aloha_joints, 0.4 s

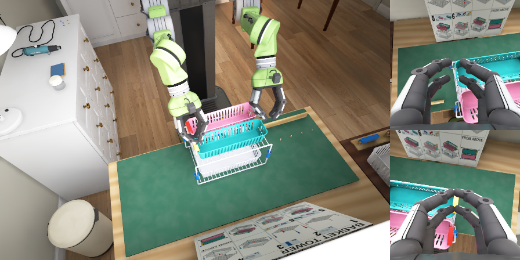R joints 5 33 41 39 39 -102 108, 765 -222 270, 50 9 -86, 18 -98 0, 0, tips 19 -8 146, 18 5 146, -18 5 145, -18 -8 146. L joints -15 25 52 33 22 -87 120, 757 29 269, 59 -11 -80, -18 -98 0, 13, tips 19 15 147, 18 -14 147, -18 -17 147, -18 16 147. Torso joints 705. Base. Camera 1173 -296 870, -58 11 -80, 28 96 -8
[-0.263, 0.443, 0.916, 0.569, 0.389, -1.520, 2.100, 0.10, 0.019, 0.015, 0.147, 0.018, -0.014, 0.147, -0.018, -0.017, 0.147, -0.018, 0.016, 0.147, 0.081, 0.583, 0.715, 0.689, 0.677, -1.773, 1.883, 0.00, 0.019, -0.008, 0.146, 0.018, 0.005, 0.146, -0.018, 0.005, 0.145, -0.018, -0.008, 0.146, 0.705, 0.000, 0.000, 0.000]

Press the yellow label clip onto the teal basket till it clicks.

[-0.239, 0.311, 1.048, 0.689, 0.470, -1.677, 2.137, 0.54, 0.019, 0.042, 0.146, 0.018, -0.042, 0.146, -0.018, -0.044, 0.147, -0.018, 0.044, 0.147, 0.110, 0.456, 0.885, 0.747, 0.760, -1.919, 1.941, 0.54, 0.019, -0.043, 0.147, 0.018, 0.042, 0.147, -0.018, 0.044, 0.147, -0.018, -0.043, 0.147, 0.705, 0.000, 0.000, 0.000]
